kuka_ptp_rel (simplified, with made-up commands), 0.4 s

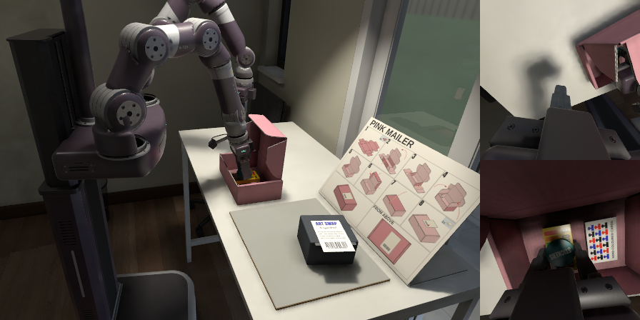R joints -35 31 43 85 -29 12 54, 416 30 856, 21 2 -98, 15 -99 1, 53. L joints 1 36 -12 123 -1 33 -31, 427 198 998, 0 1 -100, -50 -86 0, 0. Torso joints 746. Base. Camera 225 -980 1433, 15 88 -46, 99 -15 4

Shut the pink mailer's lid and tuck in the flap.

R: PTP_REL {A1 0.16, A2 0.08, A3 0.05, A4 -0.02, A5 -0.05, A6 -0.09, A7 -0.11}
R: GRIP(68.3)
